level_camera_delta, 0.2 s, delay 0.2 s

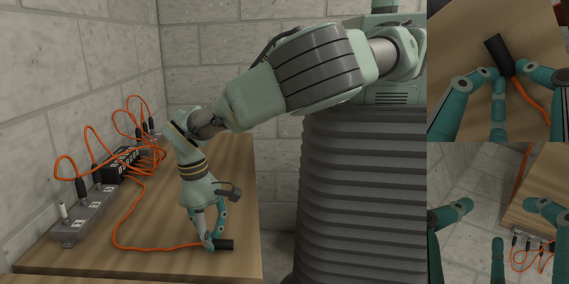R 146 238 1320, -50 84 22, -37 3 -93, 70, tips 0 -43 147, 37 22 147, -37 21 147. L -21 403 519, 18 98 -2, -9 0 -100, 16, tips 0 33 147, 6 -3 148, -7 -2 148. Base. Camera 425, -1 34 94, 100 4 0

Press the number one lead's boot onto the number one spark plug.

R500500500500500500499t500500500i500500501m500500500 L500505500500500500484t500493498i492504495m510504495 B500500500
